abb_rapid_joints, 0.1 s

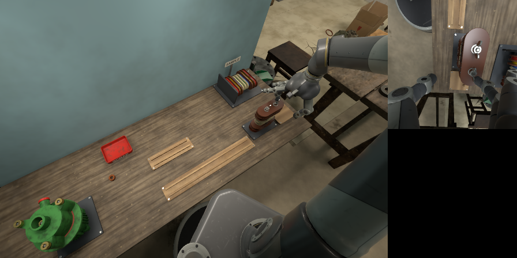R joints 17 35 31 97 -38 64 -58, 625 60 201, 0 0 -100, 47 88 0, 86, tips 0 -49 176, 30 122 160, 0 61 178, -30 123 158. Torso joints 794. Base. Head 29 60. Camera -1 191 846, 44 24 -87, 49 -87 0
MoveAbsJ [17.3,34.7,30.8,96.9,-37.9,63.5,-57.7], vmax, fine, tool0;
g_MoveTo 86.0;
Set_thumb [0.0,-48.7,175.7];
Set_index [30.3,121.7,159.7];
Set_middle [0.0,60.6,177.8];
Set_ring [-30.3,123.5,158.2];
Set_torso [793.5];
Set_base [0.0,0.0,0.0];
Set_head [29.1,60.1];

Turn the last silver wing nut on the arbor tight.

MoveAbsJ [17.6,34.5,30.6,97.1,-37.9,63.5,-57.5], vmax, fine, tool0;
g_MoveTo 69.8;
Set_thumb [0.0,-49.4,176.1];
Set_index [30.3,125.9,155.5];
Set_middle [0.0,31.6,175.8];
Set_ring [-30.3,125.0,157.4];
